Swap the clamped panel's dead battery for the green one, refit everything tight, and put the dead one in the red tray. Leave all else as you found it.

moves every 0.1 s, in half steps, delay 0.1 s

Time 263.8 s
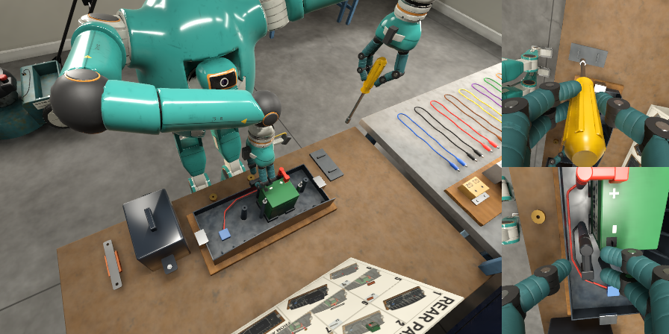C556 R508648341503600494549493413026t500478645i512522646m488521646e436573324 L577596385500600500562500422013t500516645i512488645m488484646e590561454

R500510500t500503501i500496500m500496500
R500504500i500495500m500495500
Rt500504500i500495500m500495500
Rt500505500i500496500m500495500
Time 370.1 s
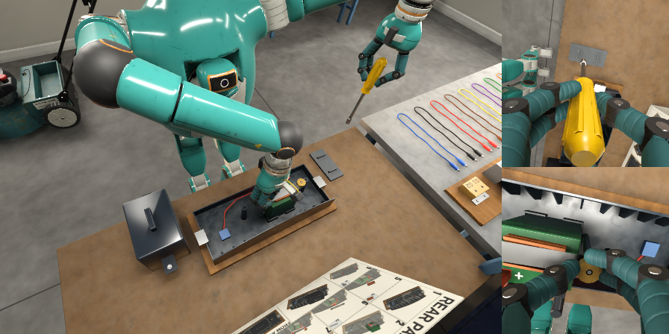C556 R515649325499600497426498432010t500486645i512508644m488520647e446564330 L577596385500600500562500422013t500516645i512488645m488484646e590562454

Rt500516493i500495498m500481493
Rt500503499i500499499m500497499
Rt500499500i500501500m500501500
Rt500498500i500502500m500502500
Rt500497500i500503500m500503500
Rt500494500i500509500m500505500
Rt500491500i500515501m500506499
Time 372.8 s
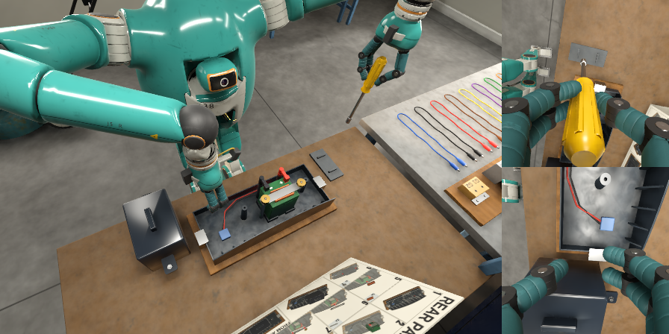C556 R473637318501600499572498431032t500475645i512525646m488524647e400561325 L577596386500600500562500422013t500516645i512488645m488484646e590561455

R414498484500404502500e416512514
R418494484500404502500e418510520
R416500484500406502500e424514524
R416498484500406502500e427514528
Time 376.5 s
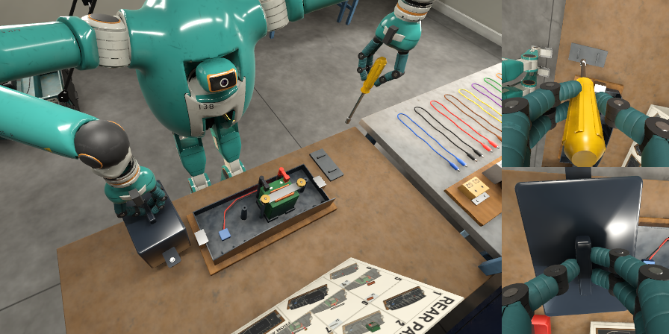C556 R445632310500600500578500563007t500487644i512511646m488511646e374564332 L577596385500600500562500422013t500516645i512488645m488484645e590561455

R560416521500454502500
R574422522498452502500
R587434528500452500500
R593446532500452500500
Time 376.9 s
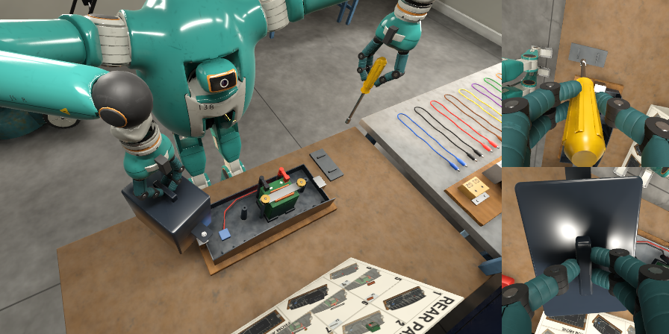C556 R459617314500600499555501584007t500487644i512511646m488511646e383560330 L577596385500600500562500422013t500516645i512488645m488484645e590562454

R597456534500452500500e590476488
R601464534500452500500e596476494
R603470536498452500500e598484498
R603478536498452500500e600492500
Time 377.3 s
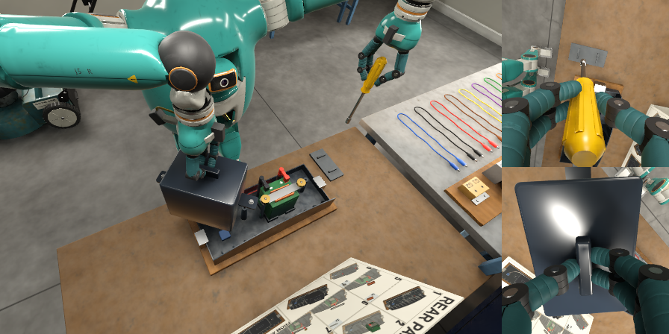C556 R483607323499600499516501599007t500487644i512511646m488511646e409554327 L577596385500600500562500422013t500516645i512488645m488484645e590561454

R605482536500452498500e600496506
R607488536500452498500e602502512
R607490536498452498500e602504520
R603500536498452498500e601510524
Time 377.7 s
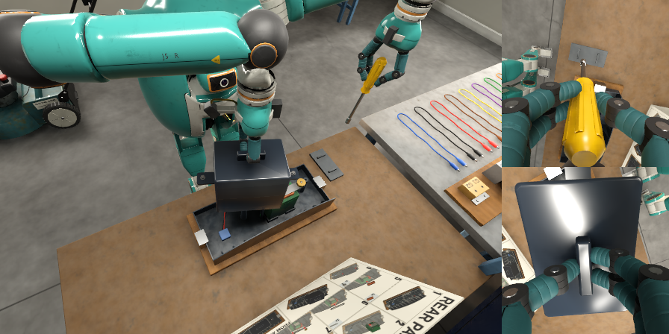C556 R506604331500600499479501598007t500487644i512511646m488511646e432554329 L577596385500600500562500422013t500516645i512488645m488484645e590561455

R599514534500454500500e595516528
R587518530500460498500
R550512519498476498500
R516504506
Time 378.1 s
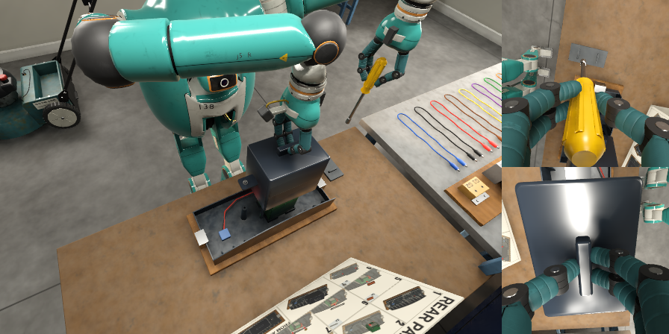C556 R524608337501600499453501588007t500487644i512511646m488511646e449558335 L577596385500600500562500422013t500516645i512488645m488484645e590562454

R500498500
Rt500535477m500468481
R498500498
R496508496506502502500
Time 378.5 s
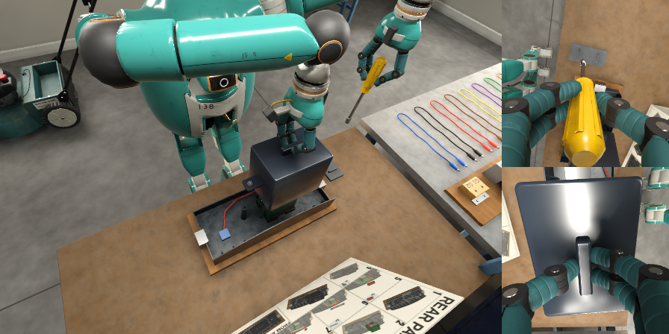C556 R524608337501600498453502588007t500487644i512511646m488511646e449558335 L577596385500600500562500422013t500516645i512488645m488484645e590562454

R492518492512502506500
R494528494
R498536498
R500550500
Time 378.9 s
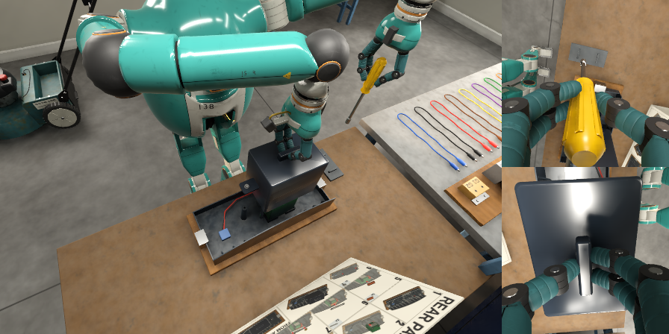C556 R523613336499600504453496588007t500487644i512511646m488511646e449561333 L577596385500600500562500422013t500516645i512488645m488484645e590562454

R500562500e498526488
R498568500e498528488
R498568500e500530488
R500560502e500528492
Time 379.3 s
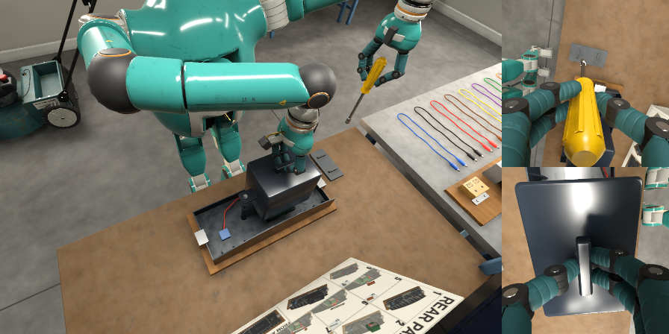C556 R523628336499600504453496588007t500487644i512511646m488511646e449569330 L577596385500600500562500422013t500516645i512488645m488484645e590562454

R500550500e502524494
R500534502e500516496
R498526502e502514496
R500512500e500506498
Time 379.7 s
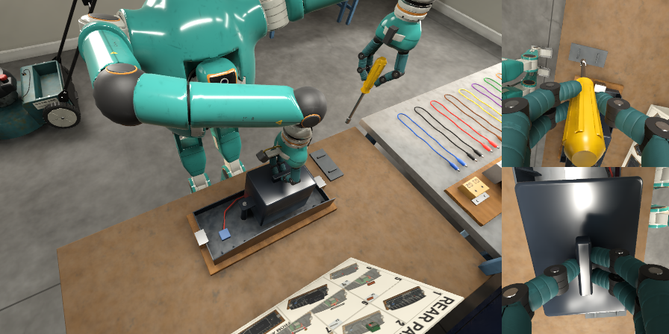C556 R523638336499600504453496588007t500487644i512511646m488511646e449573329 L577596385500600500562500422013t500516645i512488645m488484645e590562454

hold
hold
hold
R500500502
hold
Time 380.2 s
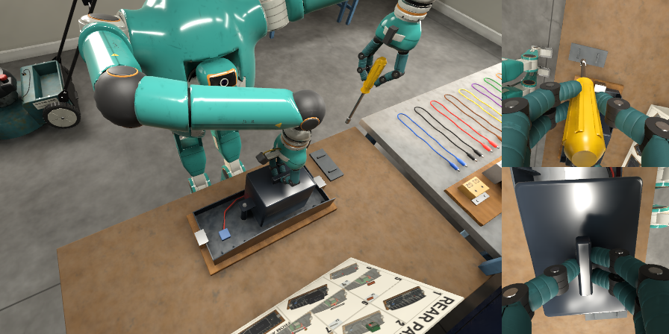C556 R523638336499600503453496588007t500487644i512511646m488511646e449573329 L577596385500600500562500422013t500516645i512488645m488484645e590562454

R500502504
R500502504
hold
hold
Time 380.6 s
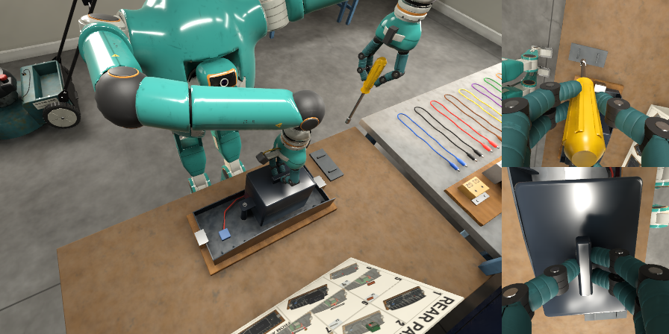C556 R523639337499600503453496588007t500487644i512511646m488511646e449574329 L577596385500600500562500422013t500516645i512488645m488484645e590562454

hold
R500500500i500472484m500467480
R500504500
R500506500
R500504500
R500504500
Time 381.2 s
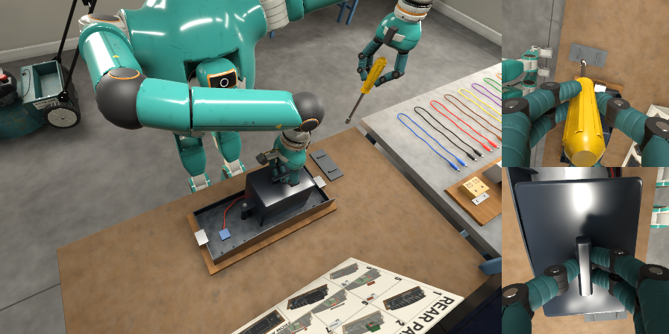C556 R523640337499600504453496588007t500487644i512511646m488511646e449574329 L577596385500600500562500422013t500516645i512488645m488484645e590562454

R500504500
hold
R500500500
hold
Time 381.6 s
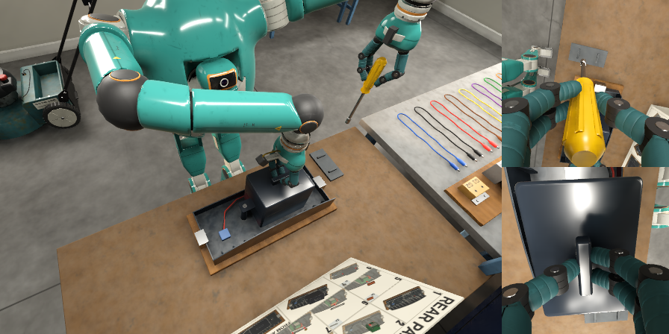C556 R523641337499600503453496588007t500487644i512511646m488511646e450575329 L577596385500600500562500422013t500516645i512488645m488484645e590562454

hold
hold
R500494500
R500492500
R500490500
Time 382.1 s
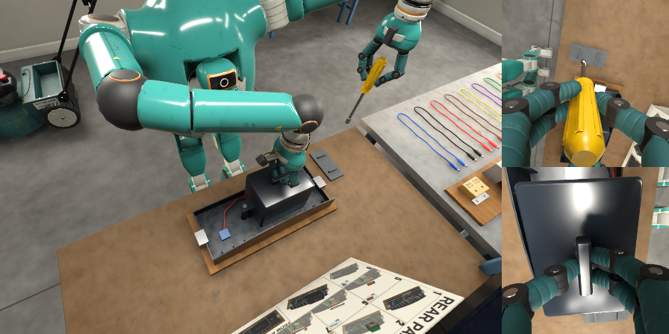C556 R523640337499600503453496588007t500487644i512511646m488511646e450575329 L577596385500600500562500422013t500516645i512488645m488484645e590562454

R500492500
R500492502500498500500
R500494504
R502494504500498500500
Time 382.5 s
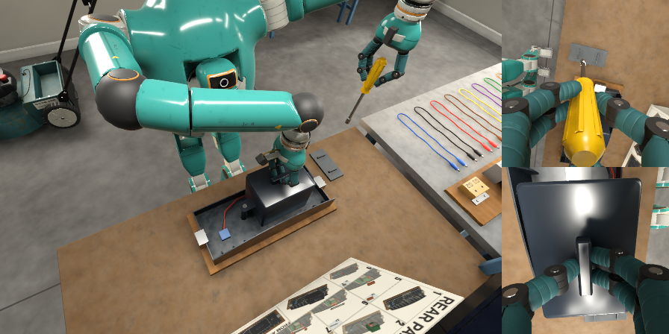C556 R523640337498600504453496588007t500487644i512511646m488511646e449574329 L577596385500600500562500422013t500516645i512488645m488484645e590562454

R502496504
R500502502
R498506500
R498506498
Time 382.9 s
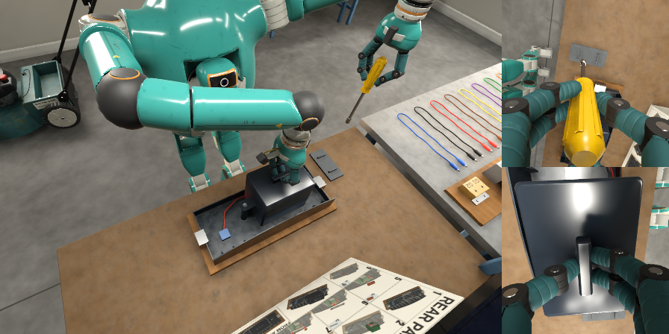C556 R523640337498600504452496588007t500487644i512511646m488511646e449575329 L577596385500600500562500422013t500516645i512488645m488484645e590562454

R500504500
R500502500
hold
hold
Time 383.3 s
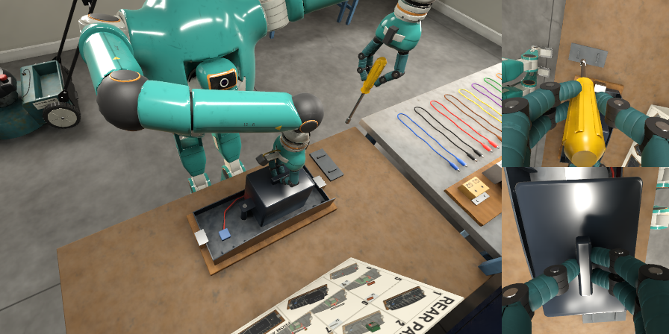C556 R523641337498600504452496588007t500487644i512511646m488511646e450575329 L577596385500600500562500422013t500516645i512488645m488484645e590562454

R500496500t500535478m500467479
R500494500
R500492500
R500492500
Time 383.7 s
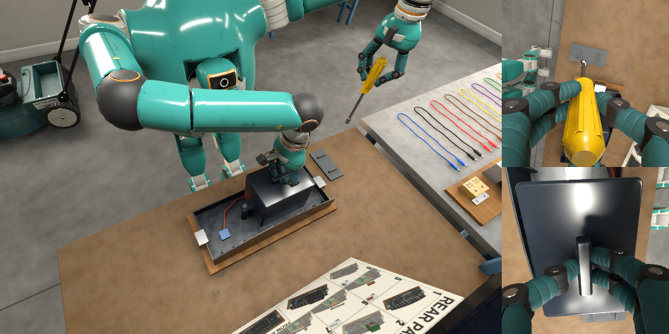C556 R523640337498600504452496588007t500487644i512511646m488511646e449575329 L577596385500600500562500422013t500516645i512488645m488484645e590562454

R500492502
R500490502
hold
hold
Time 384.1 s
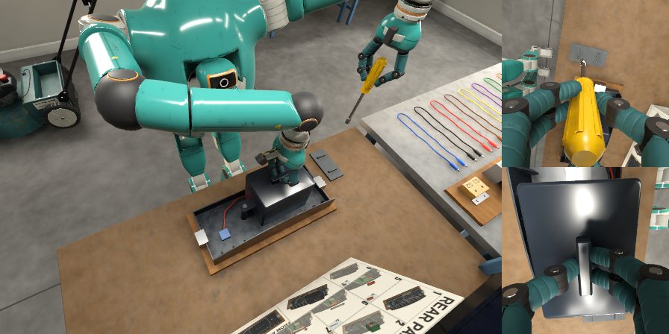C556 R523639337499600504452496588007t500487644i512511646m488511646e449574329 L577596385500600500562500422013t500516645i512488645m488484645e590562454

hold
hold
hold
R500500498
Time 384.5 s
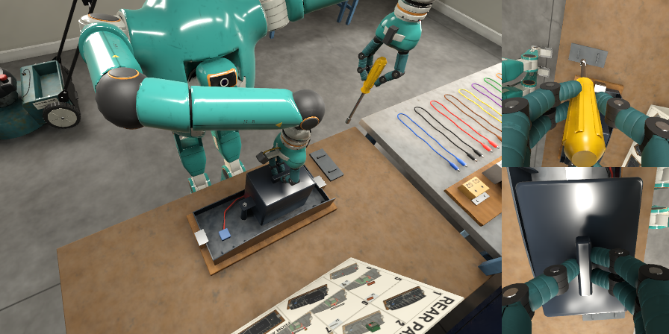C556 R523639337498600504452496588007t500487644i512511646m488511646e449574329 L577596385500600500562500422013t500516645i512488645m488484645e590561454

hold
R500500500
R498500500
hold
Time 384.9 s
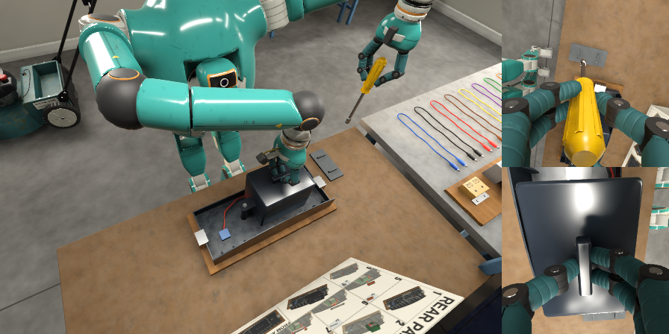C556 R523639337498600504452496588007t500487644i512511646m488511646e449574329 L577596385500600500562500422013t500516645i512488645m488484645e590562454

hold
hold
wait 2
R502498500500502500500
hold
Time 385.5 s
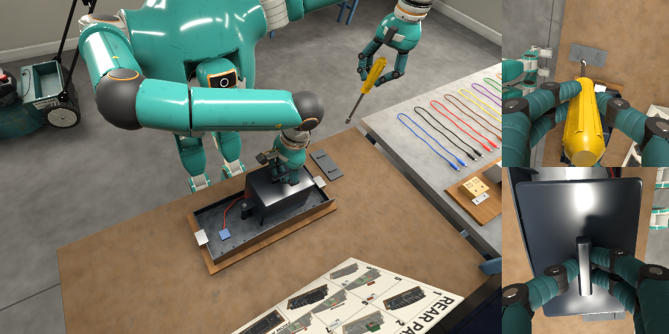C556 R523639337498600504452496588007t500487644i512511646m488511646e449574329 L577596385500600500562500422013t500516645i512488645m488484645e590562454

hold
R500496500
hold
hold
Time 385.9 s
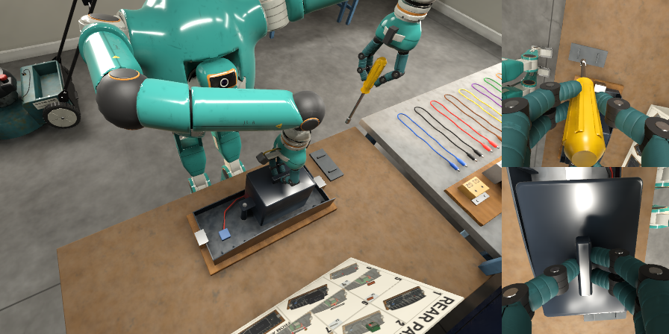C556 R523639337498600504453496588007t500487644i512511646m488511646e449574329 L577596385500600500562500422013t500516645i512488645m488484645e590562454

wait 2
R500500502
hold
Ri500472485m500466478
R500500500
R500502500
R500504500
R500504500
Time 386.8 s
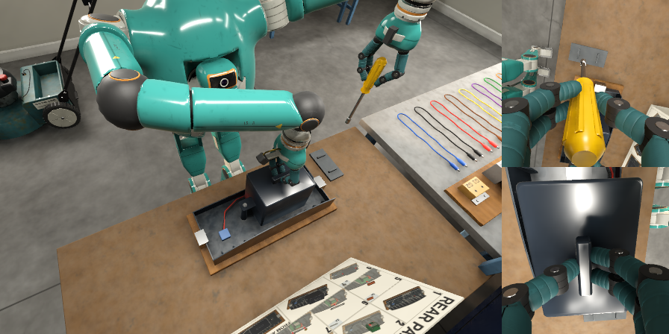C556 R523640337498600504453496588007t500487644i512511646m488511646e450575329 L577596385500600500562500422013t500516645i512488645m488484645e590562454

hold
hold
hold
R500496500
